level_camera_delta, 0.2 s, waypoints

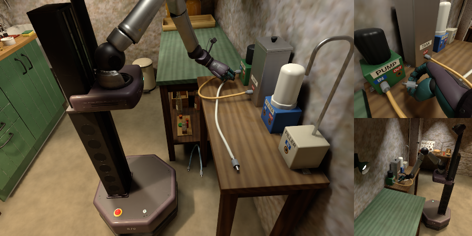R 251 548 1025, 58 76 30, 52 -6 -85, 15, tips 14 32 124, 24 61 125, 7 64 126, -10 43 56, -22 42 51. Base. Camera 1402, -4 62 78, 100 7 0

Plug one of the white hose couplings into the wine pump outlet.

R512502502504541503486t506524491i498490497m499487494r500500500l501499501 B500500500
